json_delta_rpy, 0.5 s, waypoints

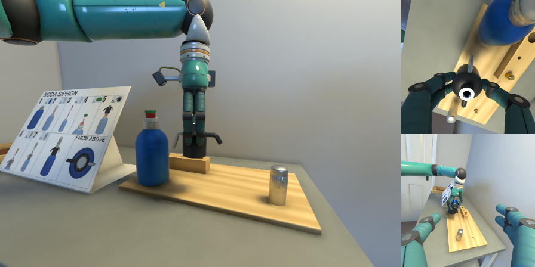R 457 -170 317, 31 95 -9, 92 -28 28, 100, tips 0 -59 146, 12 58 147, -12 58 147. L 501 184 142, 0 1 -100, 91 41 0, 42, tips 0 30 145, 12 -29 146, -12 -30 146. Base. Head 23 8. Camera 187 36 196, 91 39 -15, 39 -92 0

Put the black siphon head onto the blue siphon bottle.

{"right": {"position": {"x": 10.7, "y": 149.5, "z": -80.6}, "rotation": {"roll": 0.4, "pitch": 5.8, "yaw": 0.5}, "grip": 0.77, "thumb": {"thumb_x": 0.0, "thumb_y": 1.3, "thumb_z": 0.1}, "index": {"index_x": 0.0, "index_y": -1.5, "index_z": 0.5}, "middle": {"middle_x": 0.0, "middle_y": -1.5, "middle_z": 0.5}}, "left": {"position": {"x": 10.7, "y": 103.9, "z": 123.4}, "rotation": {"roll": 0.3, "pitch": -0.1, "yaw": 35.7}, "grip": 0.22, "thumb": {"thumb_x": 0.0, "thumb_y": -28.7, "thumb_z": -11.3}, "index": {"index_x": 0.0, "index_y": 23.9, "index_z": -7.0}, "middle": {"middle_x": 0.0, "middle_y": 24.9, "middle_z": -7.1}}, "base": {"forward": -0.1, "left": 0.0, "turn_left": 0.0}, "head": {"pan": -0.1, "tilt": 0.0}}
